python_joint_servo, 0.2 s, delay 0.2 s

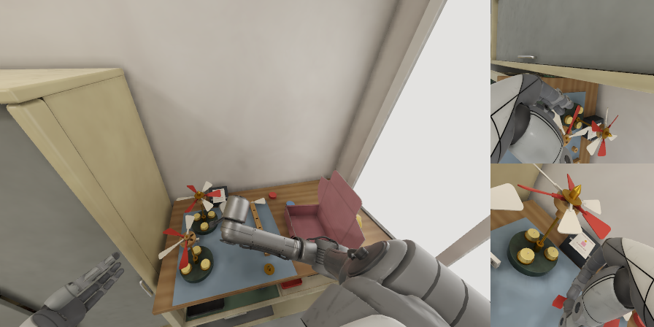R joints 15 32 -35 122 4 -92 56, 553 -230 1001, 0 -2 -100, 98 -19 0, 0, tips 18 43 123, 19 59 124, 7 48 68, -11 46 60. L joints 5 30 0 144 -135 79 -37, 466 114 1212, 54 -84 -1, -45 -30 84, 104, tips 9 10 133, 25 -112 135, 6 -113 135, -11 -113 131. Torso joints 908. Base. Camera 128 -49 1626, 69 -45 -56, -55 -84 0
right.servo_j([0.262, 0.559, -0.614, 2.132, 0.075, -1.609, 0.982])
right.gripper.move(0.000)
right.move_thumb(0.018, 0.043, 0.123)
right.move_index(0.019, 0.059, 0.124)
right.move_middle(0.007, 0.048, 0.068)
right.move_ring(-0.011, 0.046, 0.060)
left.servo_j([0.081, 0.519, -0.002, 2.521, -2.360, 1.385, -0.642])
left.gripper.move(0.104)
left.move_thumb(0.009, 0.010, 0.133)
left.move_index(0.025, -0.112, 0.135)
left.move_middle(0.006, -0.113, 0.135)
left.move_ring(-0.011, -0.113, 0.131)
torso.move(0.908)
base.move(0.000, 0.000, 0.000)

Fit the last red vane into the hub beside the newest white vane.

right.servo_j([0.414, 0.439, -0.705, 2.148, 0.086, -1.752, 0.945])
right.move_thumb(0.019, 0.052, 0.119)
right.move_index(0.021, 0.051, 0.120)
left.servo_j([0.079, 0.520, -0.002, 2.521, -2.360, 1.383, -0.644])
